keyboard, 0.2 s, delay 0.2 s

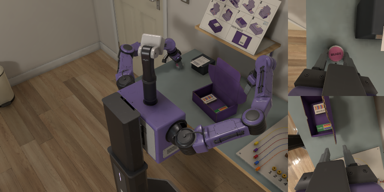R 499 1113 1294, -13 96 24, 88 0 47, 44. L 168 1323 1846, 33 93 18, 48 0 -88, 52. Base. Camera 2125, -4 65 75, 100 6 0

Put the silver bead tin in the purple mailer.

L> a1 r43 s26 e7 x10
